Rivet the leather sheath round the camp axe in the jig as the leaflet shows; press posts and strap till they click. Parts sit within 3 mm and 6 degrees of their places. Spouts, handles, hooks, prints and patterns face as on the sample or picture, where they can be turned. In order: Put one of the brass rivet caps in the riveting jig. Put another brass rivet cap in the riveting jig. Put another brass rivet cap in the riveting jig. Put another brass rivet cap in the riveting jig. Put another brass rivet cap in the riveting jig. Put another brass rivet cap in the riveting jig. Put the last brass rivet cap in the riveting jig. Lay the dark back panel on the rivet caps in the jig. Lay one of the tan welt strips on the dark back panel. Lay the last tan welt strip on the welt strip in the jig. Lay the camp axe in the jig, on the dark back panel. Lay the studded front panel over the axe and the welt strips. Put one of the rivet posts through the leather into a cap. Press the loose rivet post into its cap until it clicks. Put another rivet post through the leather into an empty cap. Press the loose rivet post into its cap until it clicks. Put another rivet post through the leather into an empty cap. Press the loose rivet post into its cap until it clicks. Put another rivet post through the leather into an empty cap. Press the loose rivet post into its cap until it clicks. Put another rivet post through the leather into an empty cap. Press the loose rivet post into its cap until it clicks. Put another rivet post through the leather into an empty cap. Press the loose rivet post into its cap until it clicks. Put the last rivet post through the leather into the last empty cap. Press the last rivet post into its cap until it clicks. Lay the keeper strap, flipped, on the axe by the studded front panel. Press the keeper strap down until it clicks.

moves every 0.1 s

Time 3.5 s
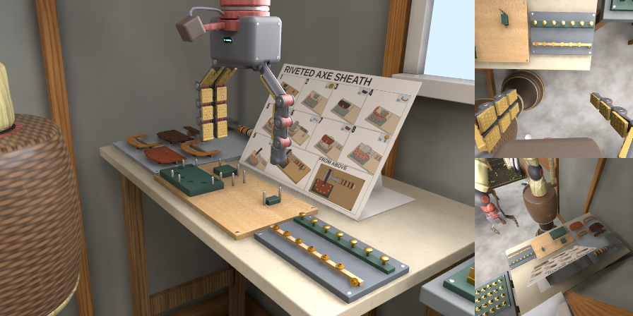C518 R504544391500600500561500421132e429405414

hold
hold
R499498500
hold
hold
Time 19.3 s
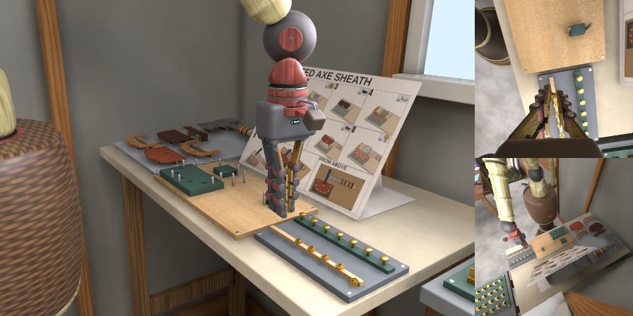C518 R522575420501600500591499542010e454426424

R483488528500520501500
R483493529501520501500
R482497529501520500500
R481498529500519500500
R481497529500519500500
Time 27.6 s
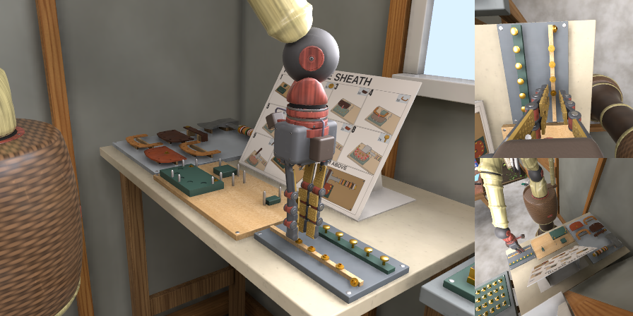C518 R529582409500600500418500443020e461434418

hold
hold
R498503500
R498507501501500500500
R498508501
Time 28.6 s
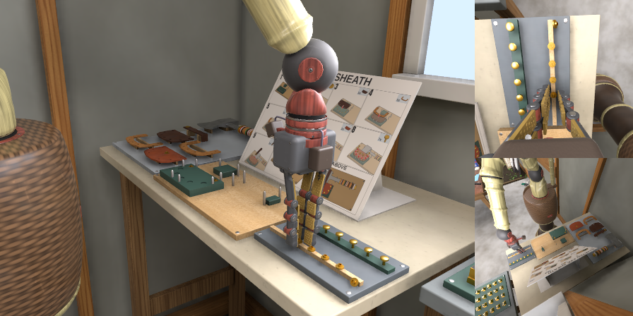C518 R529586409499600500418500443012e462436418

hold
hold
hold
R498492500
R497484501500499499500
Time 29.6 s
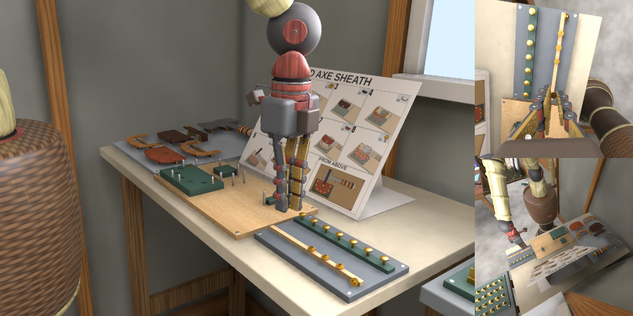C518 R522573418500600500432500427010e453425423

R474495533501481500500
R474498534501481500500
R473498534501481500500
R473498535500481501500
R473498535500481501500
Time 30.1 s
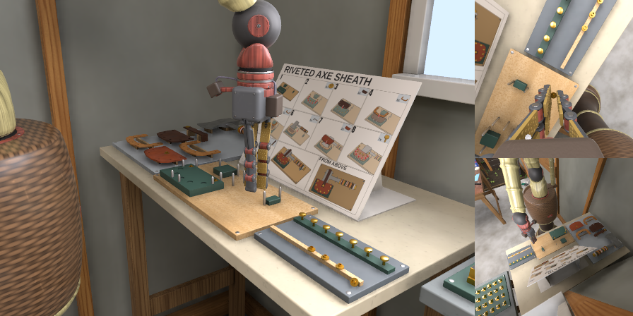C518 R509572436500600500461500408010e445420432

R473498534501481500500
R473498534501481500500
R473498534501481500500
R474499534501481501500
R473499534501481501500
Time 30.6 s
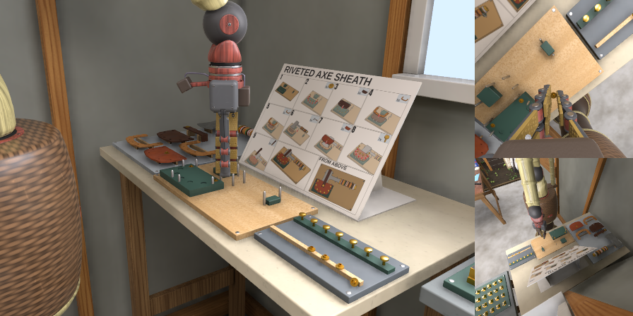C518 R495572455500600500496500400010e437416442

R474501534500481500500
R475504532500483500500
R478508528501485501500
R485511519501491501500
R492511509
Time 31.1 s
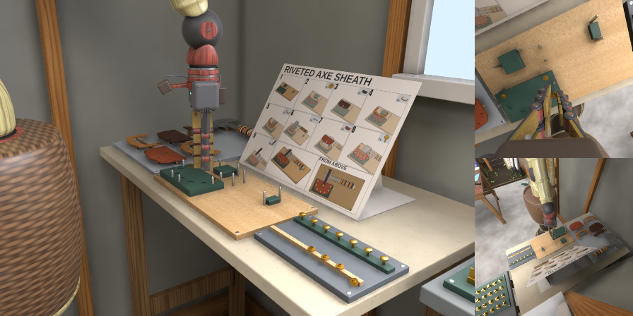C518 R484575471500600499524499403010e434417450

R497506502501499500500
R499501500
hold
hold
R500502500
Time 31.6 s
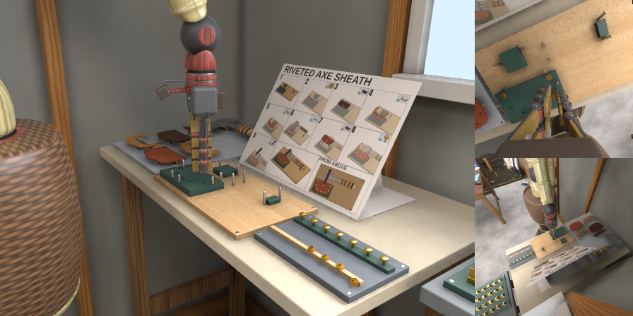C518 R483577472500600500525500403010e435418451

R500505500500501500500
R500510499
R499512499
R499510499
R499505500500500500510
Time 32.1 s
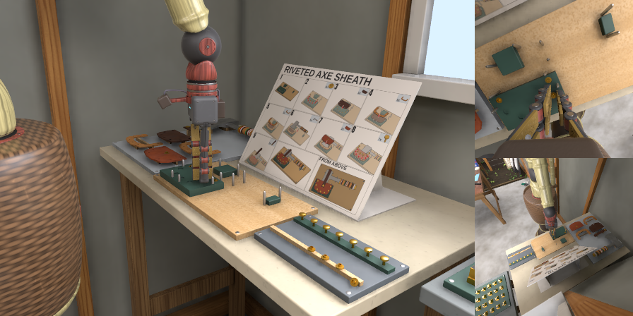C518 R483582472500600500524500403010e438421453

hold
R499500499
hold
hold
hold
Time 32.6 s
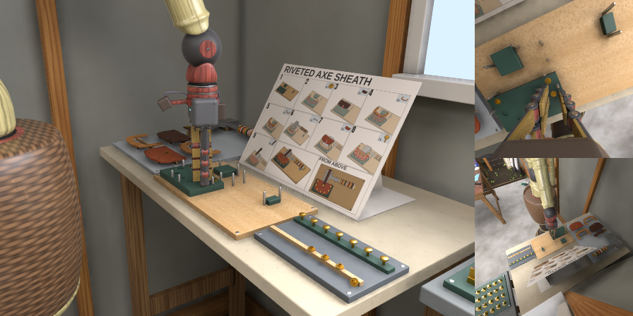C518 R483584472499600500524500403020e439422453

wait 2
R499493500
R500485499
R502477496500501499500
R506474490500503500500
R514478480500508500500
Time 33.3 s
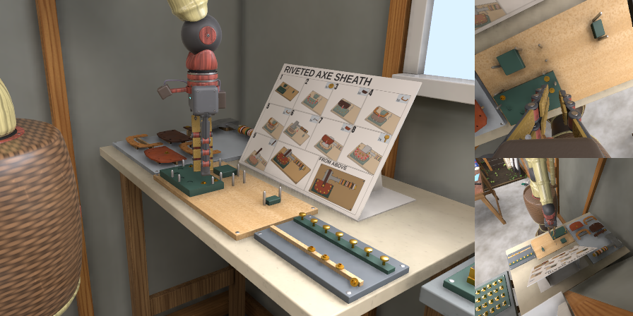C518 R484577471500600500523500403021e434417450

R521485470500514500500
R525492465500517500500
R527496464500518500500
R526499463499519500500
R525499463499519500500
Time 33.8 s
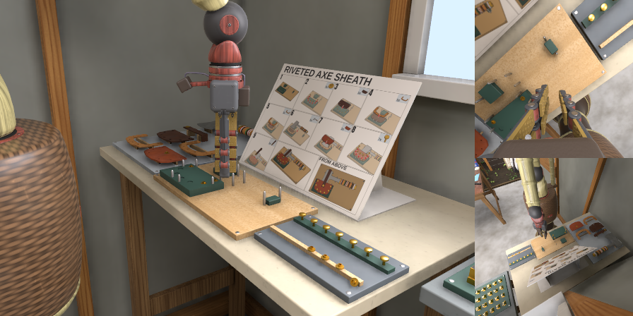C518 R497572452499600501492500400020e439417440

R525499464499519499500
R526498464499519499500
R525498464499518500500
R525499464499518500500
R525499464499519499500
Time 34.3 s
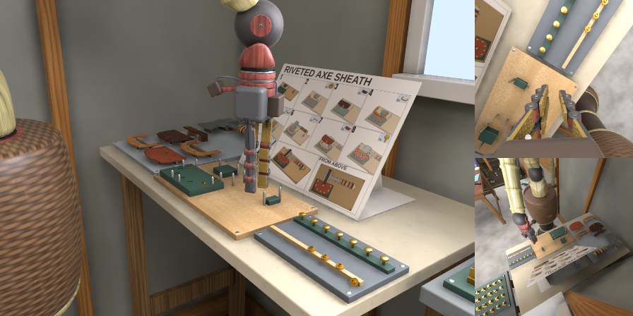C518 R511572433499600501459500409020e447421430

R525499464499519499500
R525498464499518499500
R524499464499518499500
R525501465499519499500
R524505466500519499500
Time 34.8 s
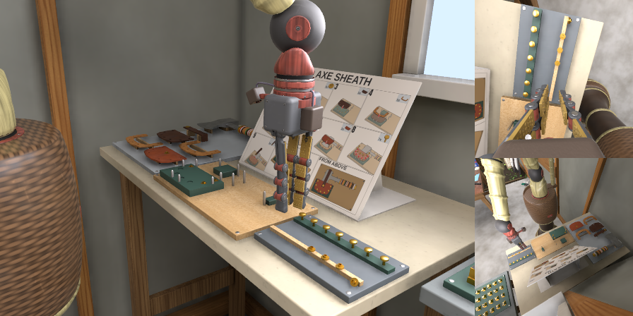C518 R524572415500600500433500426020e454427421

R521513471500516499500
R515519477499513500500
R508518487499508500500
R503514496
R499506500
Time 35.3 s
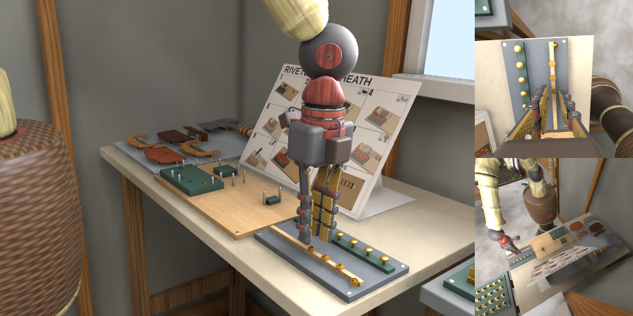C518 R533581403499600500417500444020e462436415

hold
hold
R498499500
hold
hold
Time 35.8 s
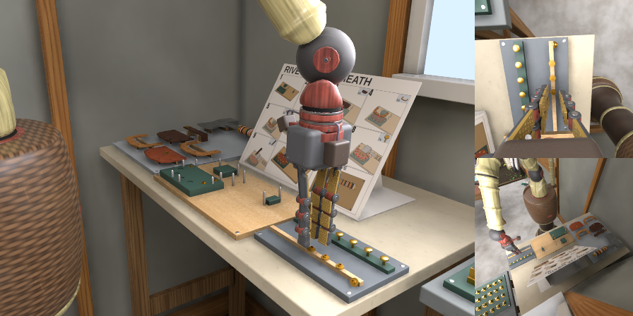C518 R533582403500600500417500444021e462436415

hold
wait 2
R499503500
R499507500
R498509500
R499506500500500499487
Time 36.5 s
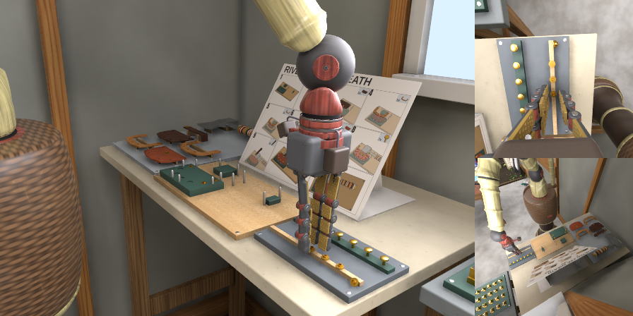C518 R533584403500600500417500444020e464438414

R498503501
R498500501
hold
hold
hold
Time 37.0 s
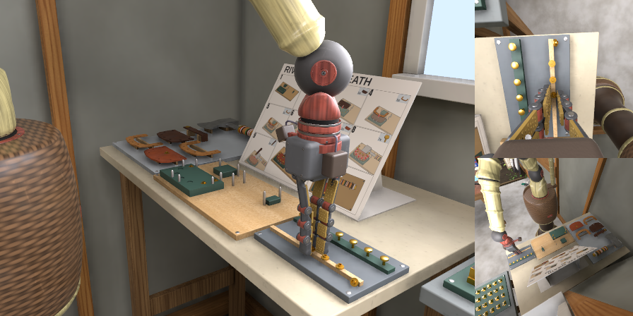C518 R533586403500600500417500444011e464439414

hold
hold
R498492500
R498485501
R495475505500499500500
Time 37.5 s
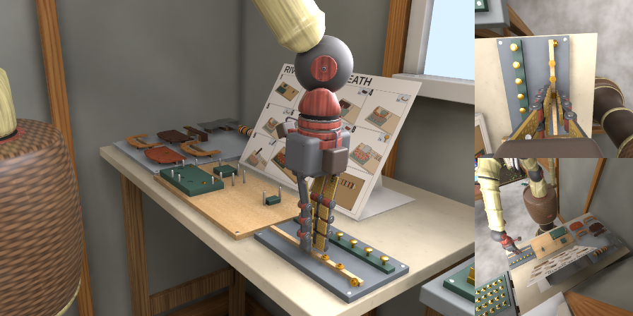C518 R533585403500600500417500444010e463437415

R489470512500497500500
R480472523500495500500
R472478532500493500500
R467487538500492501500
R465494541500492501500
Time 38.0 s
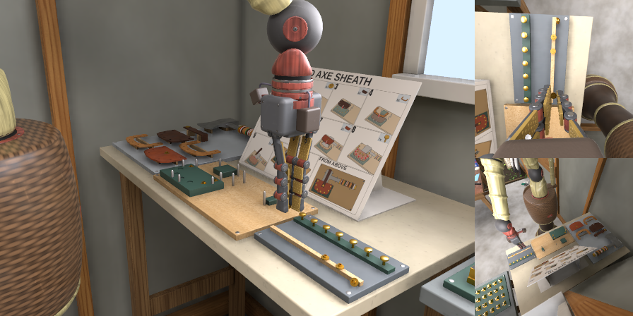C518 R522572416501600500423500436010e452425422

R464498541500492501500
R464499541501493500500
R465498541501493500500
R464498541501492501500
R465498541501492501500
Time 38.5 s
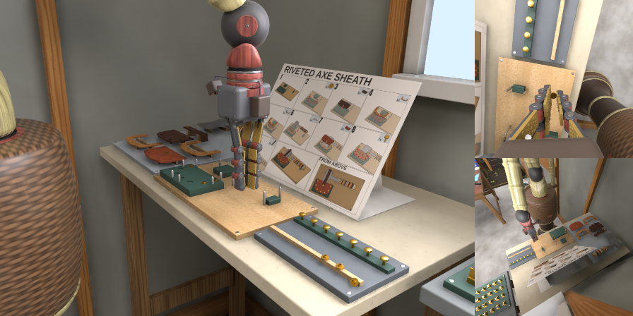C518 R504572438500600500433500426010e442419433

R465499541501493500500
R464499541500493500500
R464498541500492501500
R465499541501492501500
R466501540501493500500
